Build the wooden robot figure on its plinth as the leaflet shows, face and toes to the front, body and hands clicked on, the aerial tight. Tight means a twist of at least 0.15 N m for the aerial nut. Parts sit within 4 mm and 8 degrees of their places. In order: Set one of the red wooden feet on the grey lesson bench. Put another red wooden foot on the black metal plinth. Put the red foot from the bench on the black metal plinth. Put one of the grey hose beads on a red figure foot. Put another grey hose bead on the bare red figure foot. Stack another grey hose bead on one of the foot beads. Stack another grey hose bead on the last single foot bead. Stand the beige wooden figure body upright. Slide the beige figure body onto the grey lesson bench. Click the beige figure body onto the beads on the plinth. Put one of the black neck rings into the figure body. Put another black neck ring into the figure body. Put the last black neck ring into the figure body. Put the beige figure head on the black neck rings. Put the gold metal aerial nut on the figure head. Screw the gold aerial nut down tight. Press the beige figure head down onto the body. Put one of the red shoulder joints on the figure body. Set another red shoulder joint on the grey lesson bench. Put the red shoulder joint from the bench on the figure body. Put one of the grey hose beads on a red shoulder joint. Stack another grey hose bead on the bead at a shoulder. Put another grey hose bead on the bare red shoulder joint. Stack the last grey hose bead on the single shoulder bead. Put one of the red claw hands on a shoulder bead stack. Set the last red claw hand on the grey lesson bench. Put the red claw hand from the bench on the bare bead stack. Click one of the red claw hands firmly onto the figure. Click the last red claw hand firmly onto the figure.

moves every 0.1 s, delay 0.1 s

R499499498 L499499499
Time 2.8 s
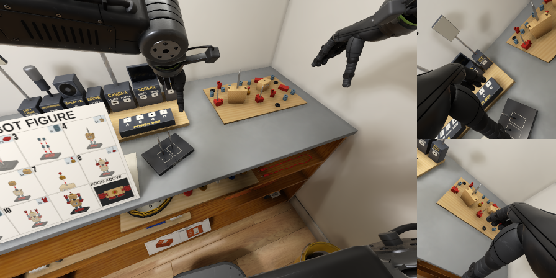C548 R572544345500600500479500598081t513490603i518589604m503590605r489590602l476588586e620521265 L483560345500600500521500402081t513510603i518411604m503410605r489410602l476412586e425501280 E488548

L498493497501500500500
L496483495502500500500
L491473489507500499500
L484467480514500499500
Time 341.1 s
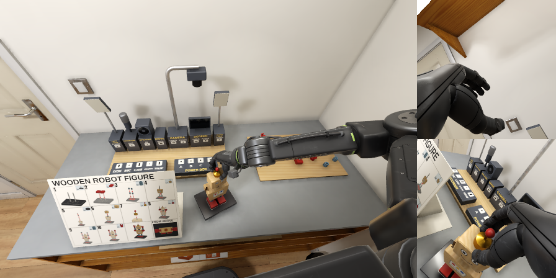C548 R510628329483597482433502574028t513519604i520561605m505559605r492536547l482535543e602559306 L392541314502559580526577442050t513492604i517429606m503430605r489429602l477428592e378569202 E488548

R499497505501459502500r500499503e486483513
R499498504501457501500r500499502l500500501
R498498501500450501500r500498503l500499502
R498498498499444502500l500500503
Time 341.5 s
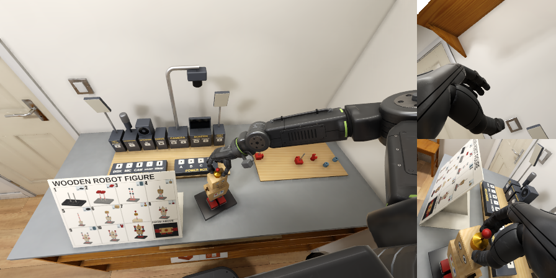C548 R511628331493597476406502533028t513519604i520560605m505560605r492534550l482533545e598551310 L392542314502559580526577442050t513492604i517429606m503430605r489429602l477428592e379569201 E488548

R497497498499441502500r500499502l500500503
R496498498499440502500r500500502e458517522
R496499498499440501500e450507524
R497499497499447501500l500500502e452502521
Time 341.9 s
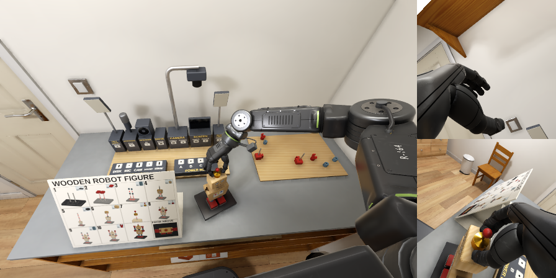C548 R510628330508597476405500468029t513519604i520560605m505560605r492533553l482533548e589559315 L392541314502559580526577442050t513492604i517429606m503430605r489429602l477428592e378569201 E488548

R498499498500457500500r500500501e457497517
R500499498500472500500
Rr500501501
hold
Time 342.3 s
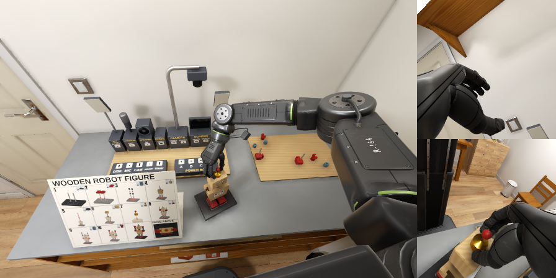C548 R510628330517597481430499429029t513519604i520560605m505560605r492533555l482533550e576559321 L392541314502559580526577442050t513492604i517429606m503430605r489429602l477428592e379569201 E488548

hold
hold
hold
Rt499504500i500495500m500496500
R501500499t499505500
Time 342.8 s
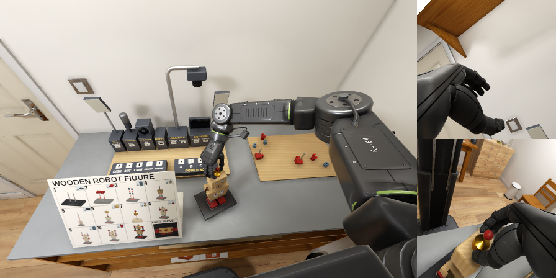C548 R509628330518597482431499427029t513519604i520560605m505560605r492534555l482533550e574559322 L392541314502559580526577442050t513492604i517429606m503430605r489429602l477428592e379569201 E488548

R501500499501499500500t500505500i500495500m500496500
Rt501500500i500494500m500496500
Rt500499500i500499500m500496500
R502500499500500500500m500495500
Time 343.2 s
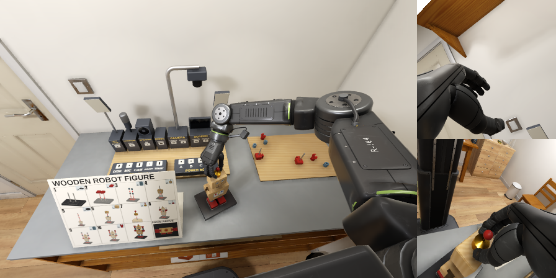C548 R509628330518597482432500427021t513522605i520555606m505555605r492534555l482533550e574559322 L392541314502559580526577442050t513492604i517429606m503430605r489429602l477428592e379569201 E488548

Rt500507499i499496499m500500499
Rt501512497i499493498m500499498r500500498l500500498
Rt501511498i499494499m500499499l501500498
Ri499494498m500496499r500500497
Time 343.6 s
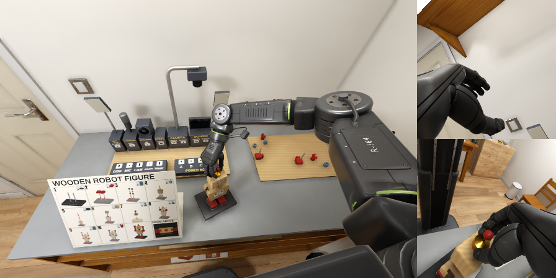C548 R510628330519597482432500427019t512523604i520554606m505555604r492534554l482533549e574559322 L392541314502559580526577442050t513492604i517429606m503430605r489429602l477428592e379569201 E488548

R501499499500503500500t501509498i499493498l501500498
R501499500500509500500r500500498
R502500500500517500500r500500498l500500498e515497495
R503500500500527500500
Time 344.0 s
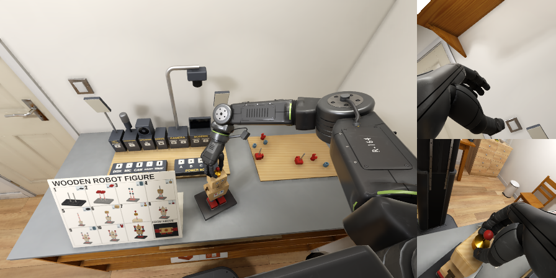C548 R510628330518597481428500431019t512523605i520554606m505554605r492534552l483533547e575559321 L392541314502559580526577442050t513492604i517429606m503430605r489429602l477428592e379569201 E488548

R503500499500535500500r499500498l500500498
R503500500500540500500t503510497r499500498e534495486
R503500500500542501500t503512497i499492498m500495498r500500498l500501498
R504500500500543501500t503513496r500501498e533488484
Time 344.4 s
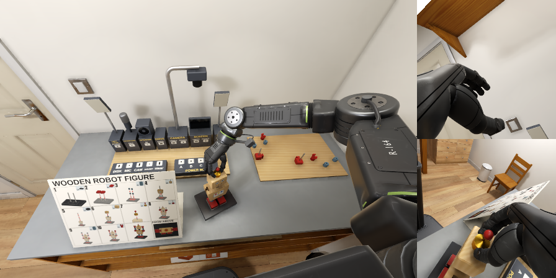C548 R510628330510597476407501463018t512523604i520554606m505554605r492534549l482533545e584558318 L392541314502559580526577442050t513492604i517429606m503430605r489429602l477428592e379569201 E488548

R503500499500543501500
R503500499500543501500i498491497l500501499
R503500499500542500500r500501499
R504500498500541500500e514478491
